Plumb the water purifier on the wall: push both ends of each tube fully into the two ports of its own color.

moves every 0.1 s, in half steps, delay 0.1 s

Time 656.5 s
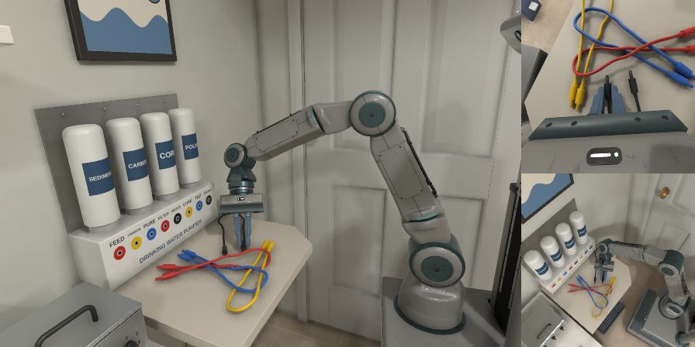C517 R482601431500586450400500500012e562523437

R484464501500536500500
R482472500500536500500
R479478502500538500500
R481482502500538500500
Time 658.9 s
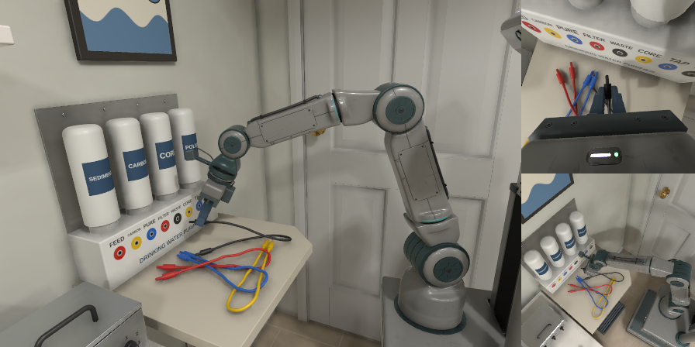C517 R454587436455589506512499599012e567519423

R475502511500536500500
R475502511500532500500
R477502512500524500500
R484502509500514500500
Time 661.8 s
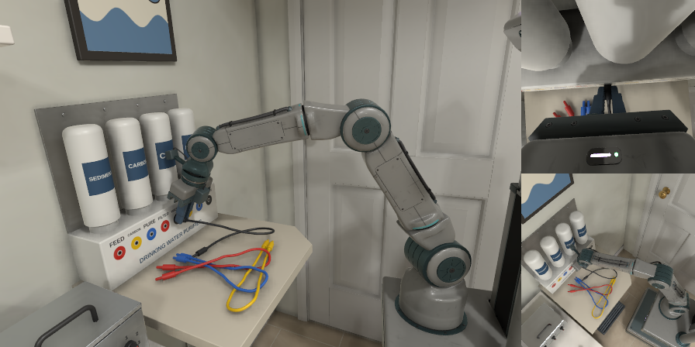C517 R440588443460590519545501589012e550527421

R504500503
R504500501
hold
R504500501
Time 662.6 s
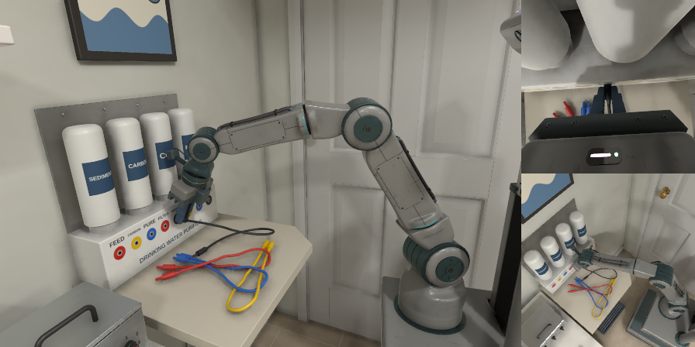C517 R441588443459589520545501589014e551526421

R510484492500494500500
R523472486502484502500
R528470483503474505500
R526476483501468504486
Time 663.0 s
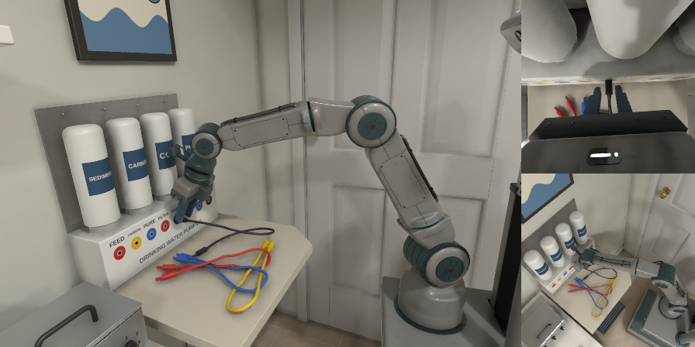C517 R444584441457589517537500593026e558523422

R522482484501466504500
R519486487501466504500
R515490487501466504500
R513490486501466506500
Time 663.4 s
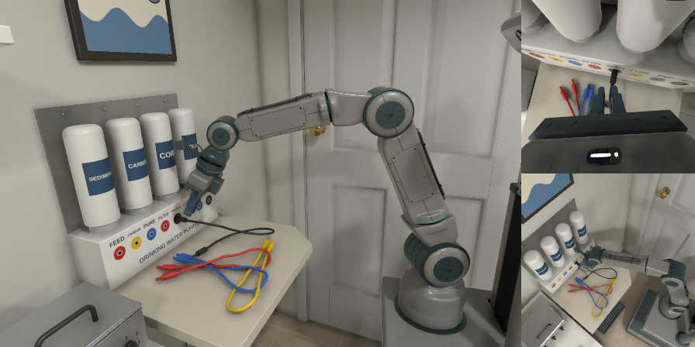C517 R448581437452587507515500599012e564521424

R513492484501466506500
R513492484499464506500
R513496486499464504500
R513496486499466506500
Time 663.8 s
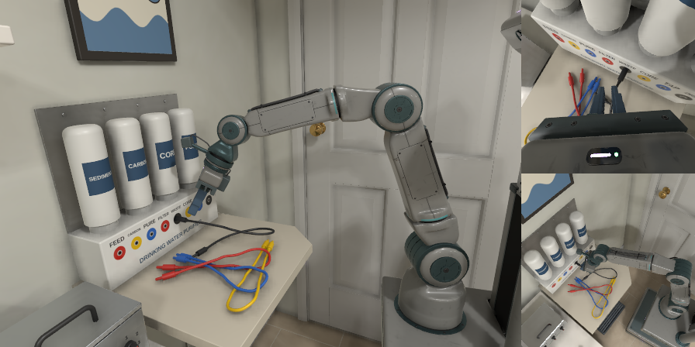C517 R451579434447585494489500599012e569519426

R513496484499466506500
R513496486499464504500
R513498486499464504500
R513500486497464505500
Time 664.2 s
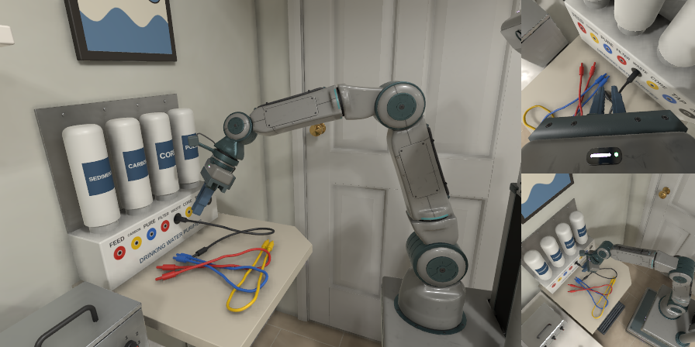C517 R454578431448583479463500593012e571518429

R513502486497464505500
R513504488497466504500
R513508486497466504500
R513510488497466504500
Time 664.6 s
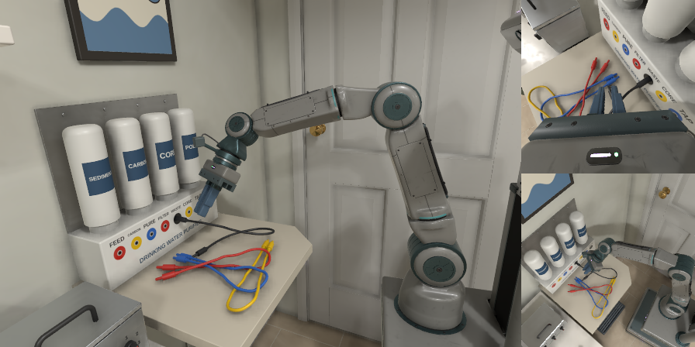C517 R457578428452580464440500580012e570519431

R510514492495468503500
R510518492495470503500
R507518495498478502500
R503514496500486502500
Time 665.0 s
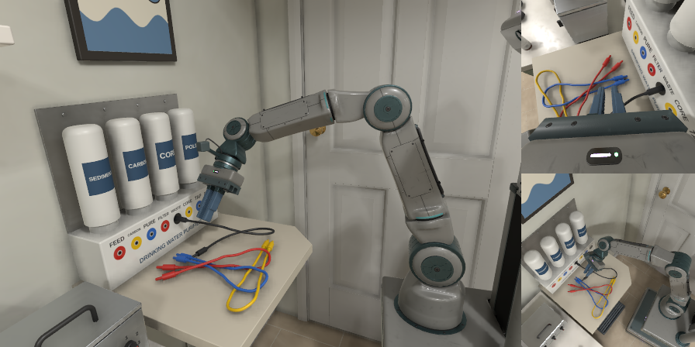C517 R459582426461577450421501562012e566521435

R500510498
R500504500500498500500
hold
hold
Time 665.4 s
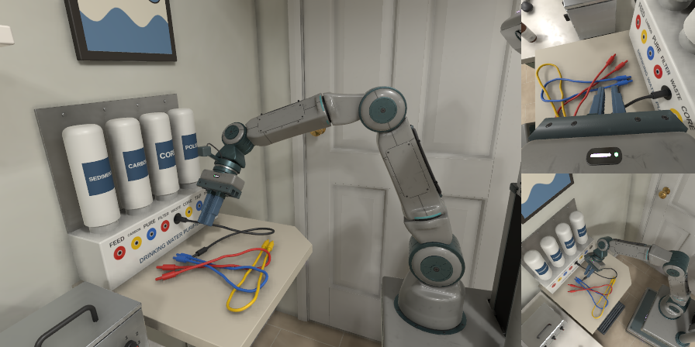C517 R460583425463577448419500558012e565521435

R500520500500504500500
R498540498500508500514
R494552499e489504496
R493552503
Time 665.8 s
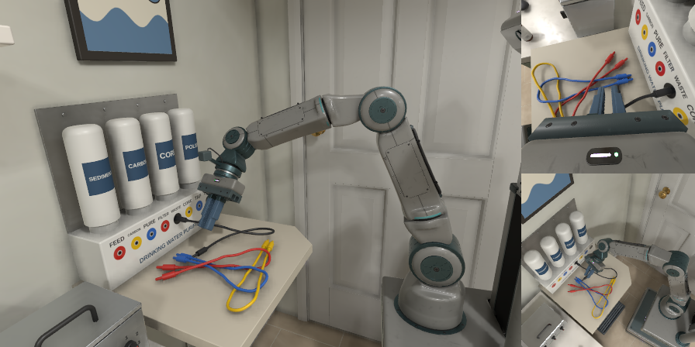C517 R459588425462577449420500560012e565521435

R487546512500502500500
R482536517
R480528516
R483520513
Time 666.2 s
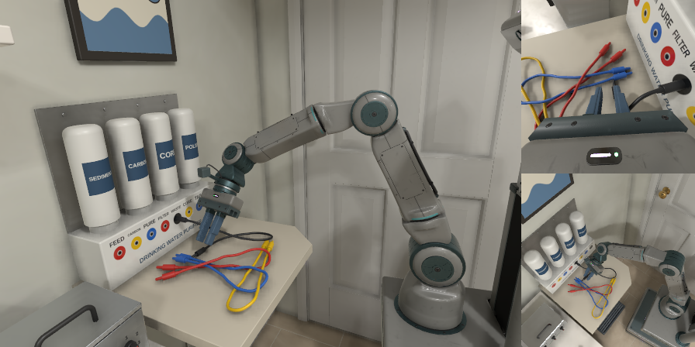C517 R457597427461577450421500561026e560523437

R488510508
R495504503
hold
hold
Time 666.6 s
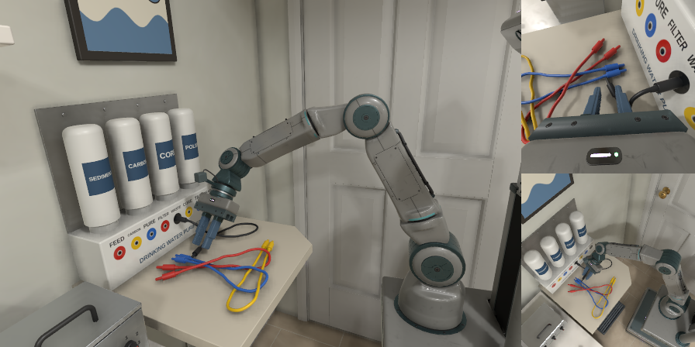C517 R455600429461577450421500561026e558525438

R498510500
R498518500
R498522500
R500526500498500498496
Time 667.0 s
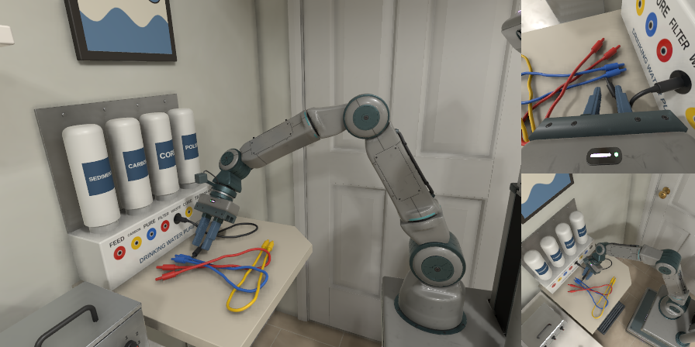C517 R454601429460577450421499561026e557525438

R500528500
R500528498499498496478
hold
hold
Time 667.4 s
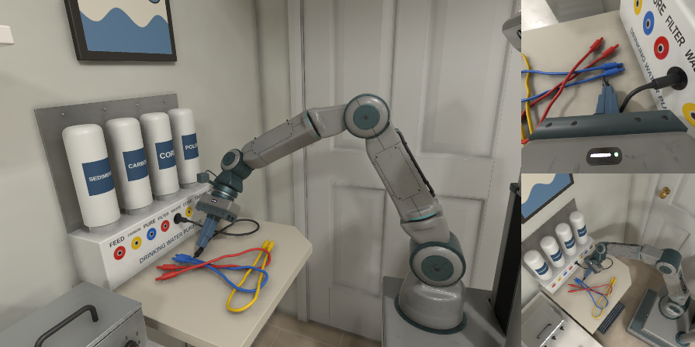C517 R454601430459576449421498561000e557525439

R498526491
hold
hold
R499510494501498494536
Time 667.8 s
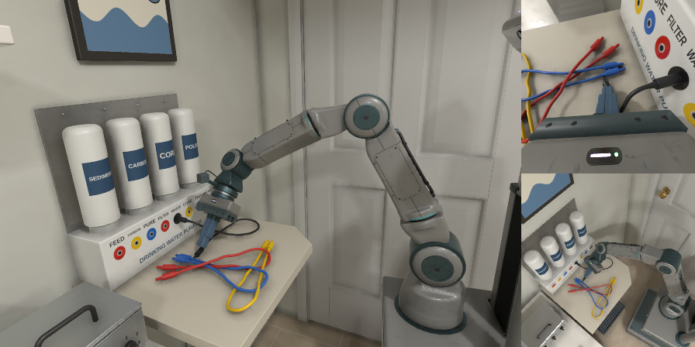C517 R455601430459576449421498561000e557525439

R499494496499494494500
R493488493498486498500
R487486495500478500500
R483490493500478500500
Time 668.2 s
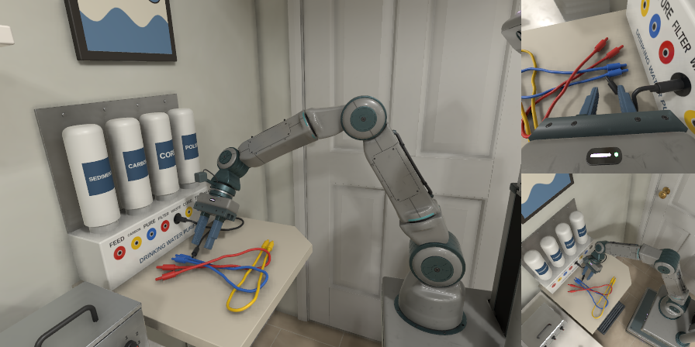C517 R455600429465577447417500555035e556526439

R485494493500482500500
hold
hold
R491490502
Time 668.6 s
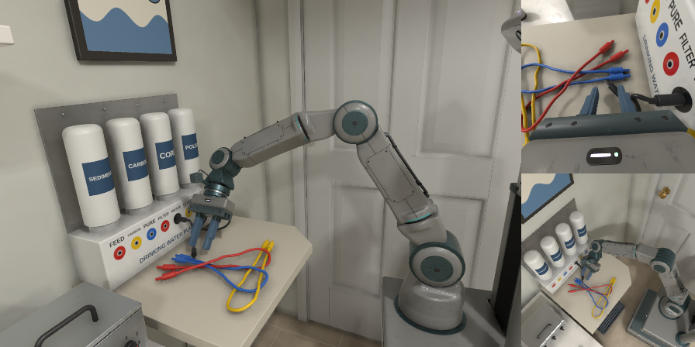C517 R454600427471577443412501547035e552528441

hold
hold
R495490507
hold
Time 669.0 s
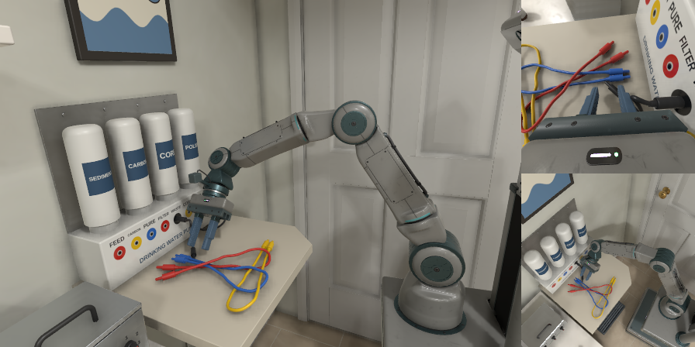C517 R453600427471577443411501546035e552528441

hold
R495492505
hold
hold
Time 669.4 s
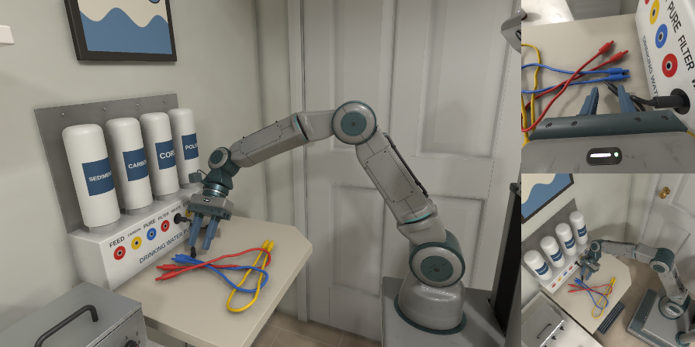C517 R453600427471577443411501547035e552528441

hold
hold
hold
hold
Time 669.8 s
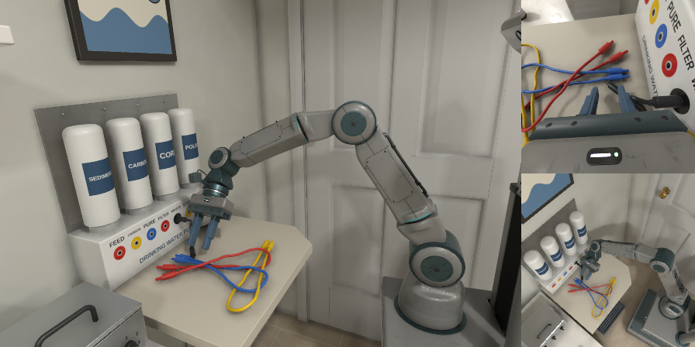C517 R453600427471577443411501547036e552528441

hold
R497492504506504499491
R497492505511508496500
R500492502518510491500
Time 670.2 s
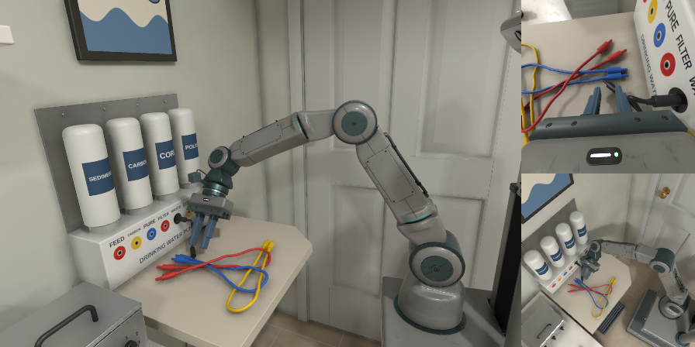C517 R453600428471579446413501548026e552528441

R500492502521514488500
R502490502523516486500
R504492503523514486500
R502492500521512488500
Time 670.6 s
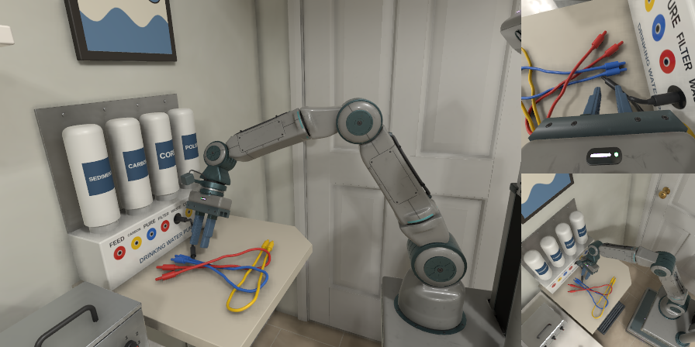C517 R454600429474588461418501557026e553527436

R502492500518512489500
R502494500514510491500
R500494500509506494500
R500494502
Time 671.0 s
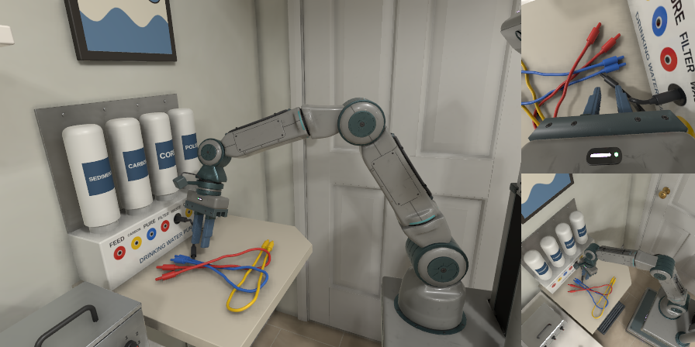C517 R454599429479594474423501564026e552526431

hold
hold
hold
R508478491500500500494
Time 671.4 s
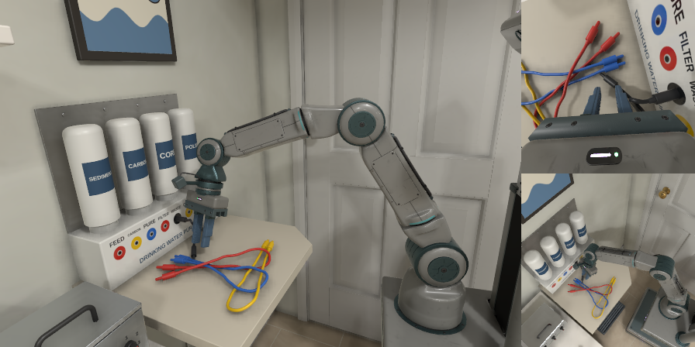C517 R454599429479595475423500564026e552527431

R515456485
R511440488
R500440498
R495450503
